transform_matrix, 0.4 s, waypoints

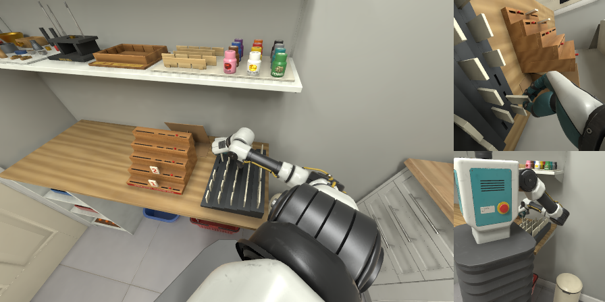R 461 -427 107, 38 -40 -83, 68 73 -5, 1, tips 14 37 124, 24 53 126, 6 55 125, -10 42 56, -22 41 51. Base. Head -45 46. Camera 48 -63 686, 49 -49 -72, -70 -71 0
matrix: -0.633 0.678 0.375 0.461 0.546 0.734 -0.404 -0.427 -0.549 -0.051 -0.834 0.107; gripper: 0.001; thumb: 0.014 0.037 0.124; index: 0.024 0.053 0.126; middle: 0.006 0.055 0.125; ring: -0.010 0.042 0.056; little: -0.022 0.041 0.051
base: 0.000 0.000 0.000
head: -0.781 0.798

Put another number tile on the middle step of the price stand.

matrix: -0.632 0.678 0.375 0.461 0.547 0.734 -0.404 -0.427 -0.549 -0.051 -0.834 0.107; gripper: 0.000; thumb: 0.016 0.050 0.120; index: 0.022 0.046 0.123; middle: 0.006 0.050 0.123; little: -0.021 0.041 0.052
base: 0.001 0.001 0.004
head: -0.779 0.798
